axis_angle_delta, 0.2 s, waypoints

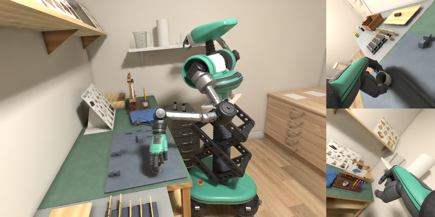R 363 -223 1244, 45 22 -86, 78 37 50, 9, tips 15 29 125, 15 64 126, 7 43 74, -10 40 66, -22 39 60. L 37 684 801, 0 0 -100, 48 -88 0, 37, tips 15 -19 124, 24 -71 125, 6 -71 126, -9 -40 62, -21 -40 56. Base. Camera -416 1211 1315, 56 -75 -34, -82 -57 -8

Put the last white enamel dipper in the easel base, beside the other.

right position: 0.0 0.0 0.0; thumb: 0.0 0.0 0.0; index: 0.0 0.0 0.0; middle: 0.0 0.0 0.0; ring: -0.1 0.0 0.0; little: 0.0 -0.1 0.0
left position: 0.0 0.0 1.3; gripper: 2.2; thumb: 0.1 -0.9 -0.1; index: -0.1 0.4 -0.1; middle: 0.0 0.5 -0.1; ring: 0.0 0.0 -0.3; little: 0.0 0.0 -0.2
